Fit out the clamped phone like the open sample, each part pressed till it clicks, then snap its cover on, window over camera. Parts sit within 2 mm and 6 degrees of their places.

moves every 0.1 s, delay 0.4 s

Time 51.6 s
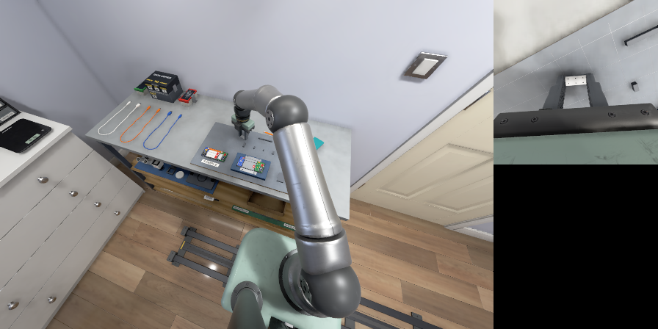C558 R495675404500600500576500435031e524573330

R509483471500519500500
R512490464500523500500
R513496462499525500500
R512499462499525500500
R512500463500526500500
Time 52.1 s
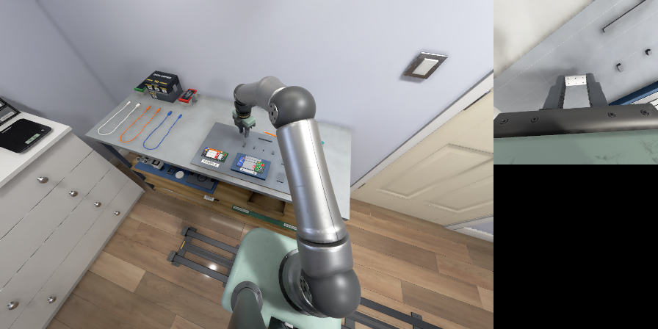C558 R497665399500600500565500424031e525564326

R513500463500526500500
R512500463499526500500
R512500462499526500500
R512500462500525499500
R513502463500521499500
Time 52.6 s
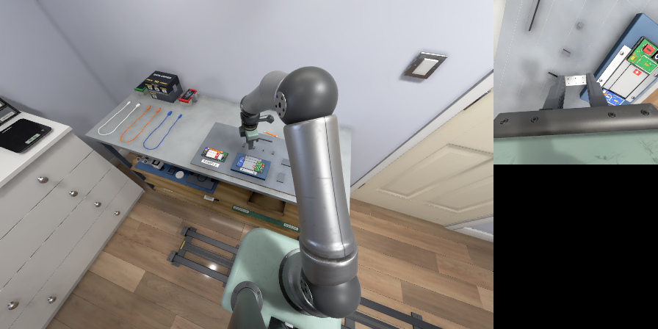C558 R504663378500600501522501402031e525548313

R511504467500518500500
R508507477500513500500
R504508487499507500500
R502506495499503500500
hold
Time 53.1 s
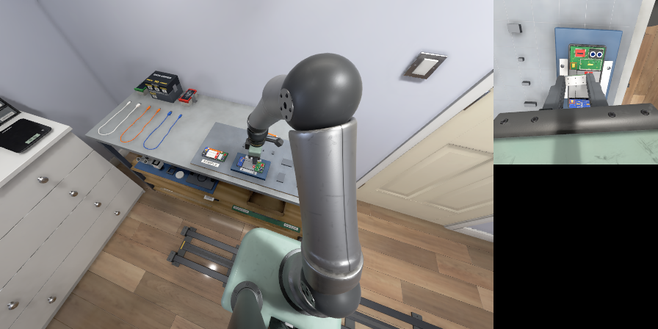C558 R511664358500600500477501403031e524537300

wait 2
R500501500
R499503500
R499504500
R500505500
R500505500
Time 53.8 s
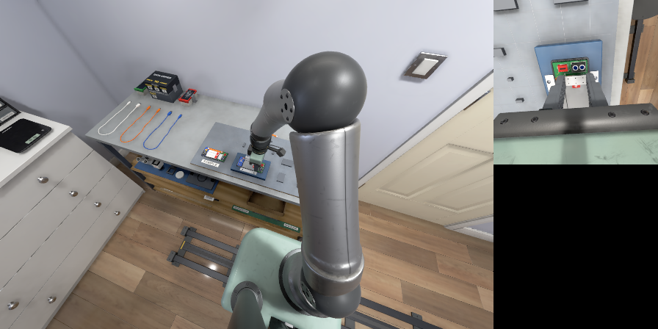C558 R512666353500600500467500406031e523536298

R500505500
R500505500
R500507500
R500509500
R500510500
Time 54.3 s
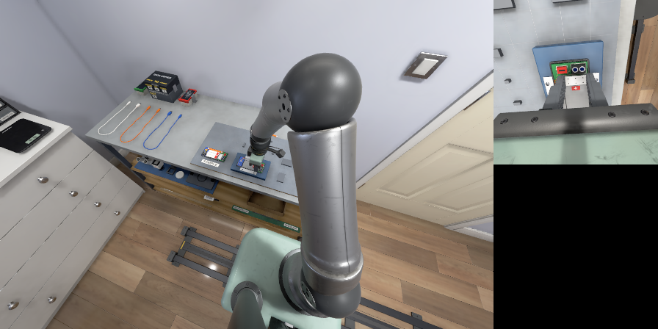C558 R512668352500600500467500406031e523537299

R500510499
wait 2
R500505500
R500501500500500500510
R500500500500500500504
hold
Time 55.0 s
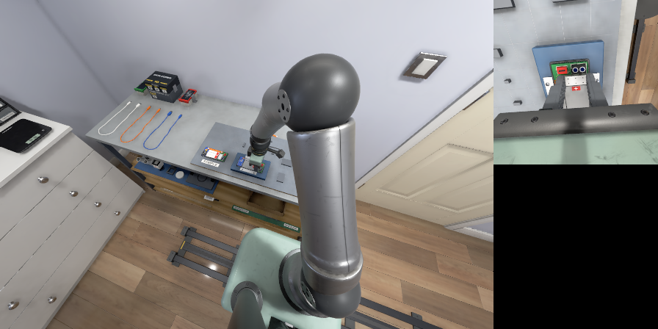C558 R512669353500600500467500406031e523537300

hold
R500499500
R500495500
R501490499e506495495
R508488497500499500500
R517489494500497500500
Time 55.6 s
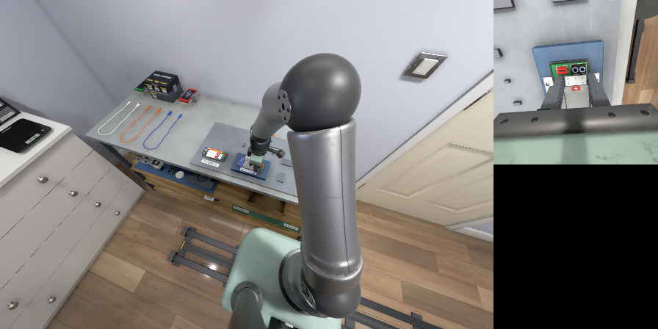C558 R512668353500600500467500406035e523537300

R529493489500495500500
R539496485500493500485
R544499482500492500500
R545500482500491500500
R545500483500490500500
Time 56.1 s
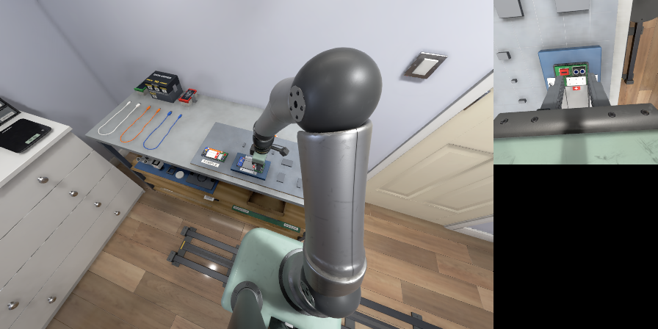C558 R516664351500600500469500405035e527534296

R546500482499490500500
R545500482500490499500
R545500483500489499500
R545500482500489500500
R546501482500490500500
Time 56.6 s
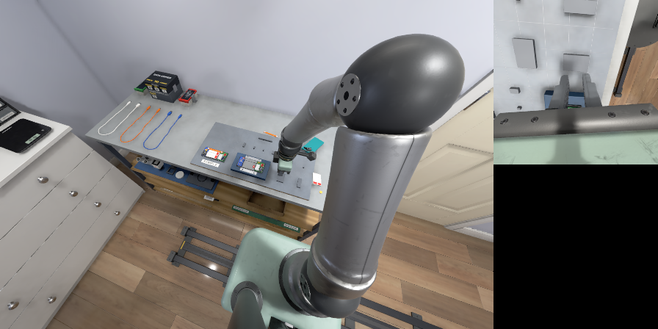C558 R539663342500600500484500401020e540529291

R545501482500490500500
R543503483499491499500
R538511485499492499500
R528519489500494500500
R516520494500496500500
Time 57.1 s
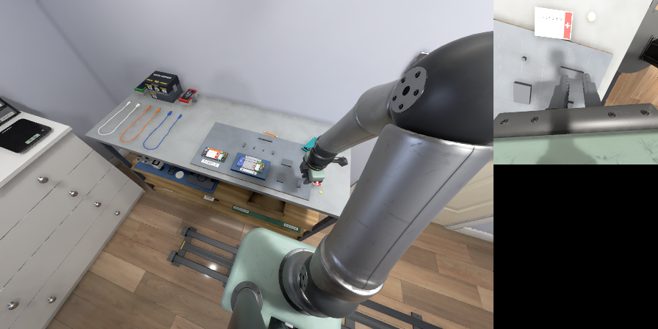C558 R565663332500600501504501400020e552527286

R506516498
R501509500
hold
hold
R499500500500499500500
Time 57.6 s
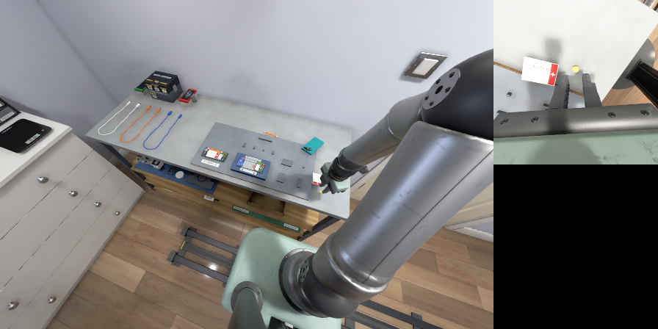C558 R582670325500600500517500402020e564530289

R500500500
hold
hold
R500505501
R501509501
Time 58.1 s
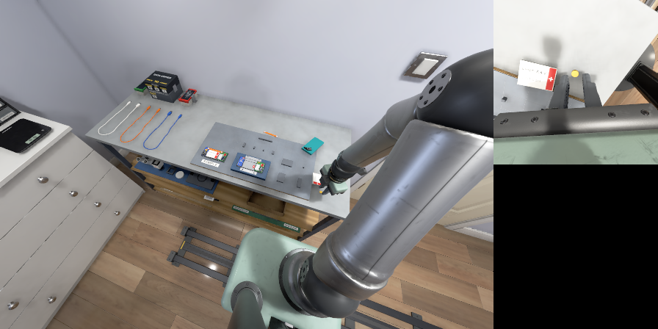C558 R582672325500600500519500402020e565531291

R501511501
R500510500
R500508500
R500505500
hold
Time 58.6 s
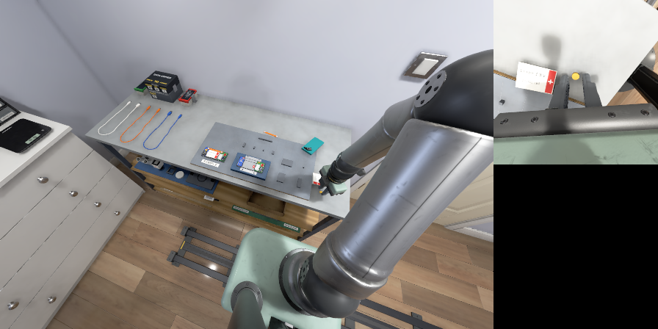C558 R583674325500600500519500402020e566532293

hold
R500500500500500500480
hold
hold
hold
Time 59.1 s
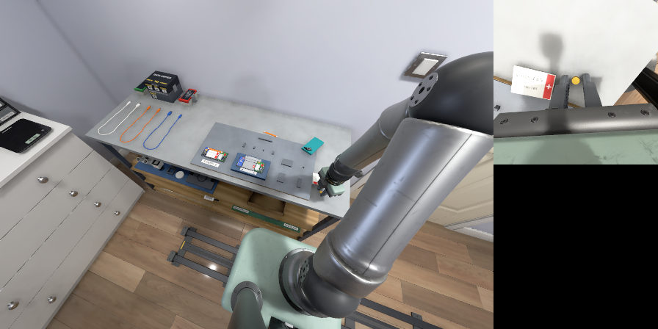C558 R583677326500600500519500402020e567535296

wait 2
R500495500
R500489500
R499480500
R495474502500499500500
R481472508500498500500
R466477514500497500500
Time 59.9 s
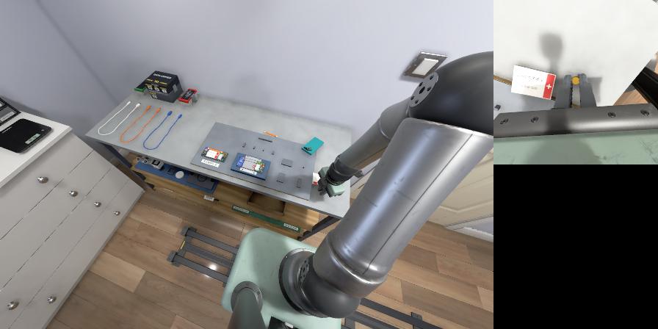C558 R583677325500600500519500402010e567534295

R455487519500496500500
R451496521500496500500
R450500522500496500500e482503509
R449500522500496500500
R449500521500496501500
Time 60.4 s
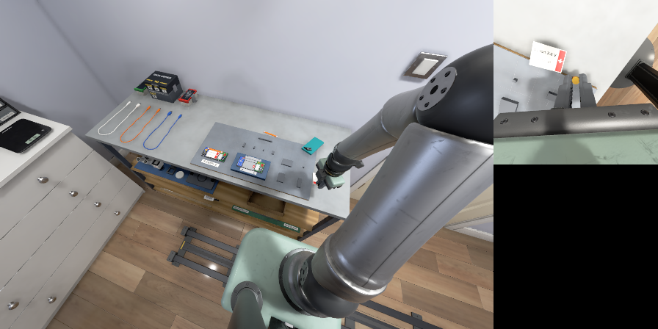C558 R575664329500600500522500402010e558527286

R449500521500495501500
R450500522500495500500
R449500522500495500500
R449500522501495501500
R450500521501496501500
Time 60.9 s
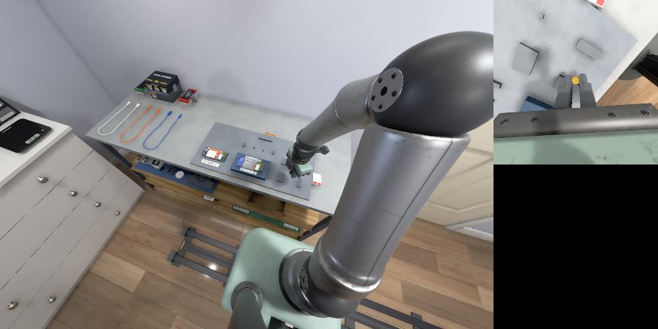C558 R547663340500600500529500404010e546529290

R449501521500496500500
R450501522500496500500
R454501521500497500500
R459503518500497500500
R470507512
